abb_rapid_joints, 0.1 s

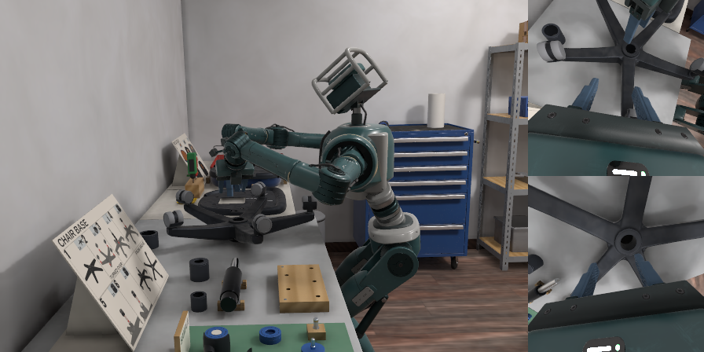R joints 96 -13 -80 59 -90 100 79, 457 135 934, 1 0 -100, -11 -99 0, 64. L joints 56 86 -37 109 -58 77 -43, 413 318 986, 27 -61 -75, -92 -39 -1, 60. Torso joints 278. Base. Camera 13 1789 1326, 19 -96 -20, -98 -19 -3
T_ROB_R: MoveAbsJ [96.3,-13.0,-80.5,58.7,-89.7,99.9,78.6], vmax, fine, tool0;
T_ROB_R: g_MoveTo 64.2;
T_ROB_L: MoveAbsJ [55.8,85.7,-37.5,109.3,-58.3,76.9,-42.7], vmax, fine, tool0;
T_ROB_L: g_MoveTo 60.4;
Set_torso [277.7];
Set_base [0.0,0.0,0.0];

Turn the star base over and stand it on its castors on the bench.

T_ROB_R: MoveAbsJ [95.0,-12.9,-81.4,59.2,-90.4,98.6,79.3], vmax, fine, tool0;
T_ROB_L: MoveAbsJ [55.9,85.6,-37.5,109.2,-58.3,77.0,-42.7], vmax, fine, tool0;
Set_base [0.1,-0.2,0.0];
